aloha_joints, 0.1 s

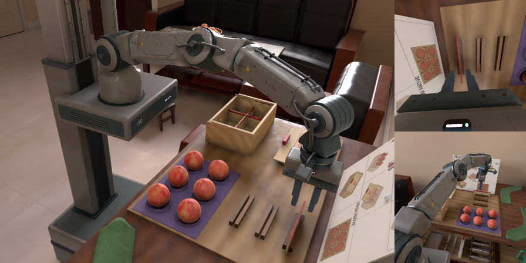R joints 13 71 -32 33 30 81 65, 729 -260 871, 0 1 -100, -100 9 0, 26. Torso joints 473. Camera 718 -858 1401, -33 77 -54, 91 41 4
[0.230, 1.236, -0.550, 0.570, 0.531, 1.416, 1.136, 0.24, 0.473]

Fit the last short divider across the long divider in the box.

[0.222, 1.251, -0.543, 0.613, 0.532, 1.361, 1.124, 0.24, 0.473]
